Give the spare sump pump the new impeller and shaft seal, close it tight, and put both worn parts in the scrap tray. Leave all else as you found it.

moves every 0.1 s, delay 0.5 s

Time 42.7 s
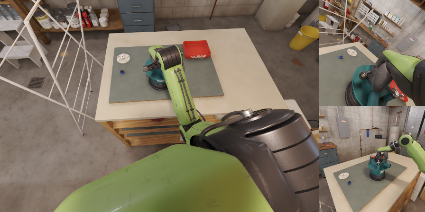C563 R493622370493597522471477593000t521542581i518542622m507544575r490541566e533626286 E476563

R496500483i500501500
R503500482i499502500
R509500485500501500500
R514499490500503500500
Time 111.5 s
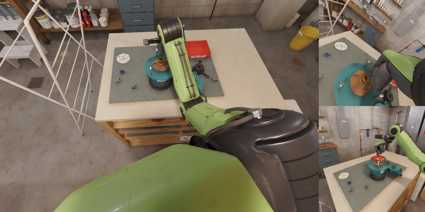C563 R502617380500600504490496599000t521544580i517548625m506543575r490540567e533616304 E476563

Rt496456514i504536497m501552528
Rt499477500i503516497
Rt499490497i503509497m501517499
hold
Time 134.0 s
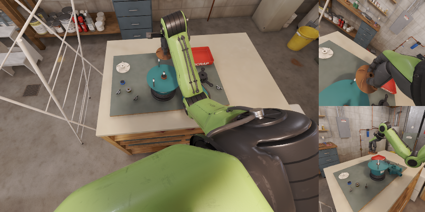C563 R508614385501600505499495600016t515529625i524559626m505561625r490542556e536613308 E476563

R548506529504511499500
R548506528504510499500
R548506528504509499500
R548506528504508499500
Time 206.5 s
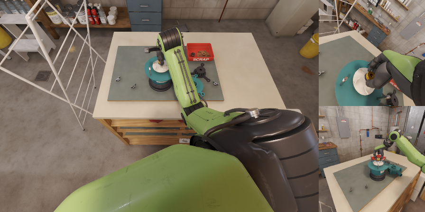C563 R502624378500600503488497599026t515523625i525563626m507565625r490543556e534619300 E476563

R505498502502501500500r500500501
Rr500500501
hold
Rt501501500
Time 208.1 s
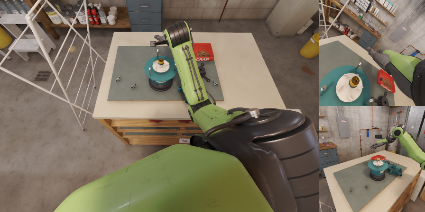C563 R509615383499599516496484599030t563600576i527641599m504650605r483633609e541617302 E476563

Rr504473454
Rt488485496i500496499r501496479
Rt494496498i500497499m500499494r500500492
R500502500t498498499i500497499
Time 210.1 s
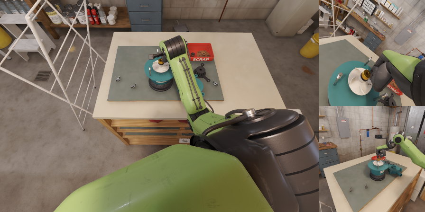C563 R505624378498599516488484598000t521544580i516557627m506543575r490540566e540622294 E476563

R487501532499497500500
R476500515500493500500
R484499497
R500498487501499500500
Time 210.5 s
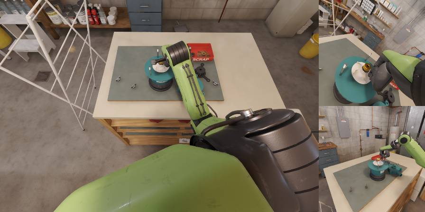C563 R509624373499599516491484598000t521544580i518546624m506543575r490540566e545624291 E476563

R508500481
R506501479
R500501475499499500500
R497501474499498500500i500494498
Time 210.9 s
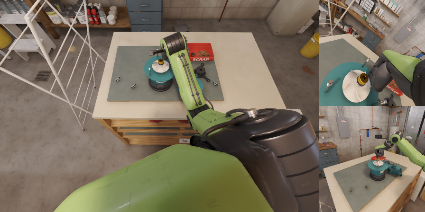C563 R504625383498599515489485598000t521544580i518547624m506543575r490540566e538620297 E476563

R505501483500502500500i501490498
R512500499500506500500i501492498
R510500523499506500500i500497499
R502501538499503500500i500499500
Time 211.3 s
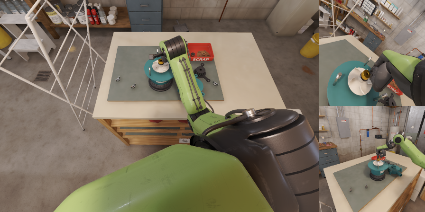C563 R505625378498599516488484598000t521544580i516556627m506543575r490540566e540622293 E476563

R487501531500497500500
R477500514501493500500i500501500
R484499497
R500498487500499500500
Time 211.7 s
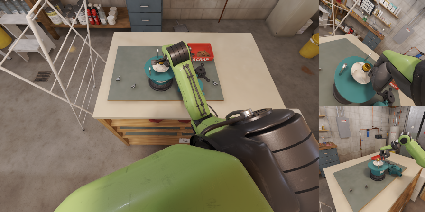C563 R509625373499599516491484598000t521544580i517548625m506543575r490540566e545624291 E476563

R507500482
R506501479i500501501
R501501474500498500500
R498501472
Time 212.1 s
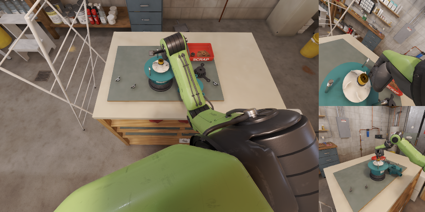C563 R504625383498599515489485598000t521544580i517546624m506543575r490540566e539620297 E476563

R506501483499502500500i502485496
R514500499499507500500i503483495
R510500522i501494498
R500501537500502500500
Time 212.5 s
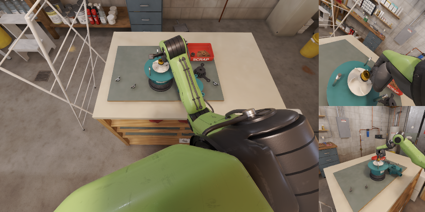C563 R505625378498599516488484598000t521544580i516555626m506543575r490540566e540622293 E476563

R486501532500497500500i500502501
R477500515500494500500i500502501
R485499497
R499499487
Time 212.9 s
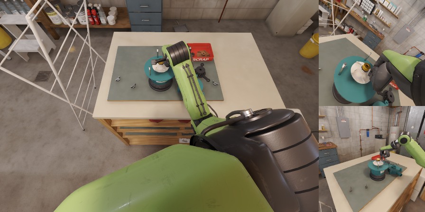C563 R509625373499599516491484598000t521544580i517547624m506543575r490540566e545624291 E476563

R507500481
R506500479
R501501476500498500500i500495499
R498501474i501490497
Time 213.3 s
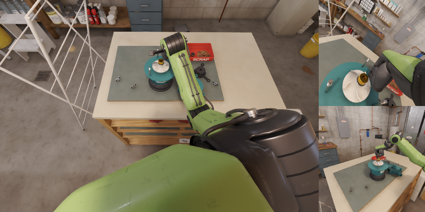C563 R504625384498599515489485598000t521544580i518548624m506543575r490540566e539620297 E476563

R505500483499502500500i502486496
R512500499499506500500i502489497
R510500523500506500500i500501500
R502501538i500501500
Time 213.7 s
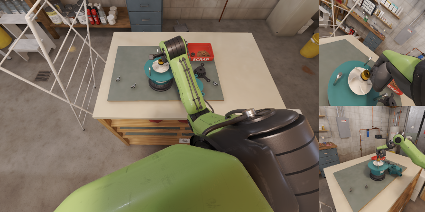C563 R505625378498599516488484598000t521544580i516556627m506543575r490540566e540622293 E476563

R487501532500497500500i499503501
R477500514500493500500i500501500
R484499497
R499499487500499500500i500500501
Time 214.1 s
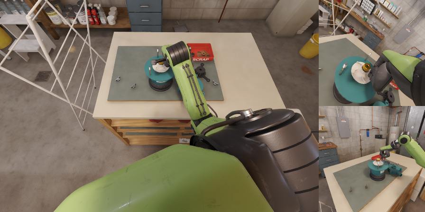C563 R509625373499599516491484598000t521544580i518545623m506543574r490540566e545624292 E476563

R507500482i500499500
R507501479
R501501475500498500500i501495499
R497501473
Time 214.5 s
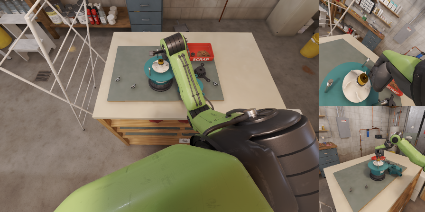C563 R504625384498599515489485598000t521544580i517547624m506543575r490540566e539620297 E476563

R504501483499502500500i501493498
R513500501499506500500
R512501524500506500500
R502501538i500501500
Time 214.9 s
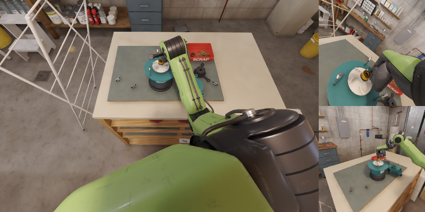C563 R505625378498599516488484598000t521544580i516554626m506543574r490540566e540622293 E476563

R486501531500497500500i500501500
R475499514500494500500
R484499497i500499500
R500499487i500498500
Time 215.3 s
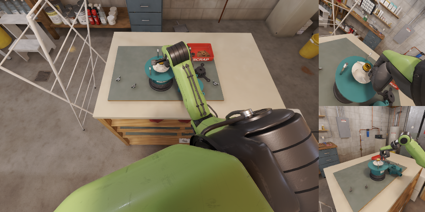C563 R509625373499599516491484598000t521544580i517548624m506543574r490540566e546624291 E476563

R508500482i500499500
R506501479
R500501475500498500500i501496499
R497501474i501494499
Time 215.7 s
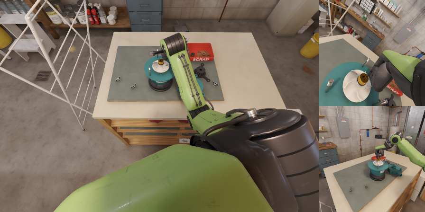C563 R504625384498599515489485598000t521544580i517548624m506543575r490540566e539620297 E476563

R505501483499502500500i502489497
R512500500499506500500i502491498
R510500523499506499500i500497499
R504501537i500501500
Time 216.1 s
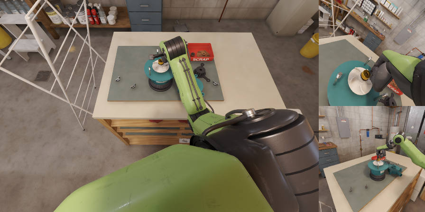C563 R505625378498599516488484598000t521544580i516556627m506543575r490540566e540622293 E476563

R499500529500501500500
hold
hold
hold
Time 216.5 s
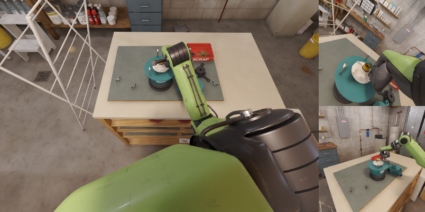C563 R509625373499599516491484598000t521544580i518547624m506543574r490540566e545624291 E476563

hold
R501501501
R500501501
R500500501
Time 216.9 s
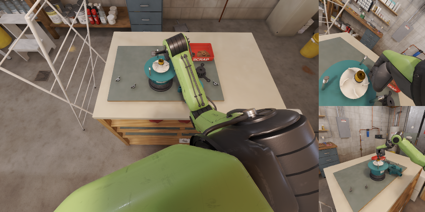C563 R509625383499599515494485599000t521544580i518547624m506543575r490540566e542620297 E476563

R501500500
hold
hold
hold
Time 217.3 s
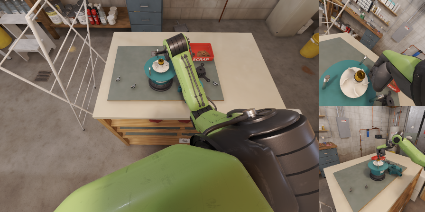C563 R509625383499599515494485599000t521544580i518548624m506543574r490540566e542621297 E476563

R487500503500496500500
R477500504500493500500
R484500498
R499500488
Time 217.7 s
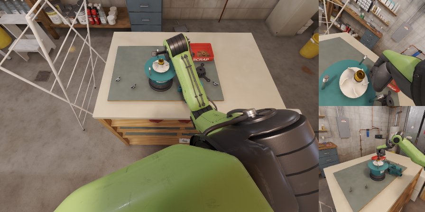C563 R509625383499599516494484599000t521544580i518548624m506543575r490540566e543620297 E476563

R506500481
R505500478i499503501
R501501476500499500500i500499500
R498501476499498500500i501494499
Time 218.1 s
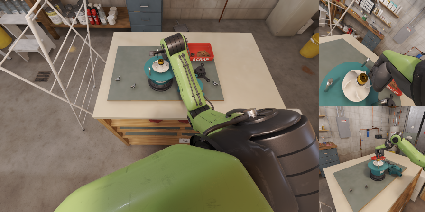C563 R505625384498599516489484598000t521544580i518548624m506543575r490540566e539620298 E476563

R506501485499502500500i502489498
R513501499499506500500i502487497
R509500522500506500500i501491497
R500501537i500497499
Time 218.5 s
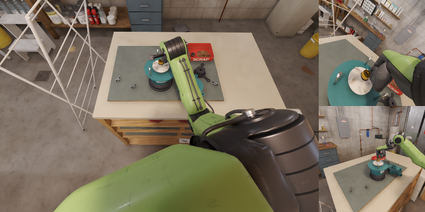C563 R505625378498599516488484598000t521544580i516557627m506543575r490540566e540622293 E476563

R487501532500497500500
R477500515500494500500
R485499497
R500499486
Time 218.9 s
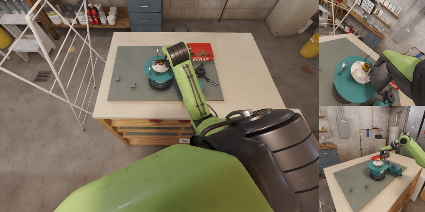C563 R509625373499599516491484598000t521544580i517551625m506543574r490540566e545624291 E476563

R507500481
R506501479
R500501476499498500500
R497500474i501495499
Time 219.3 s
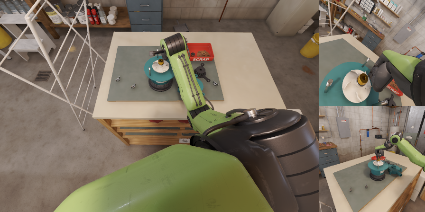C563 R504626384498599515489485598000t521544580i517547624m506543574r490540566e539620297 E476563

R504500483500502500500i502489497
R513500500500506500500
R512501523500506500500i500497499
R502501538i500501500
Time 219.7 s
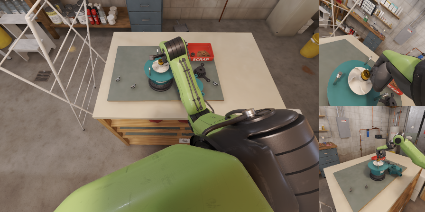C563 R505626378498599516488484598000t521544580i516555626m506543574r490540566e540622293 E476563

R486500532500497500500
R476500515500493500500
R484499497
R500499486500499500500
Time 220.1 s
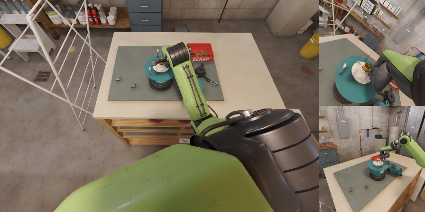C563 R509625373499599516491484598000t521544580i517547624m506543574r490540566e546624291 E476563

R508500481
R506501479i499503501
R500501476500498500500
R498501475i501494499
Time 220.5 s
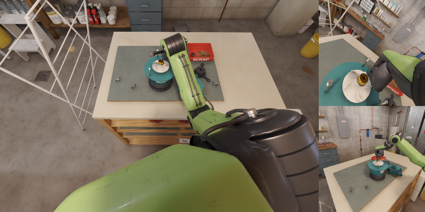C563 R505626384498599515489485598000t521544580i517548624m506543574r490540566e539620297 E476563

R506501484499502500500
R514501498499506500500i503482496
R509500522500506500500i501490497
R500501538i500498499
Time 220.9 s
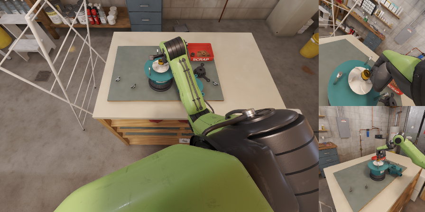C563 R505626378498599516488484598000t521544580i516557627m506543574r490540566e540622293 E476563

R486501532499497500500
R477500515500493500500
R485499497
R500499486501499500500
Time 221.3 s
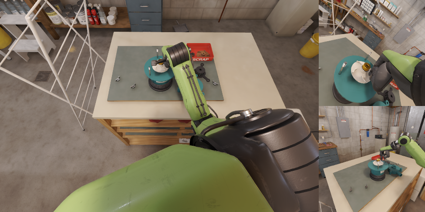C563 R509626373499599516491484598000t521544580i517549625m506543574r490540566e545624291 E476563

R507499481
R506501481i500502501
R502501485
R499501490i501495499
